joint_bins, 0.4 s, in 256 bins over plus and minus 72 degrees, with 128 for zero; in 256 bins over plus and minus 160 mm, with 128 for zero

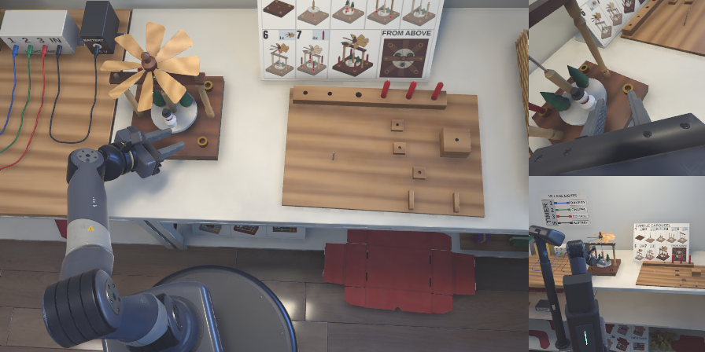R joints -3 5 108 -60 58 96, 439 -144 100, 35 -72 -59, -89 -45 1, 36. Torso joints 273. Base. Camera -93 -292 1156, 34 -3 -94, -27 -96 -7

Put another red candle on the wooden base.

168 113 139 141 88 85 84 128 128 128 128
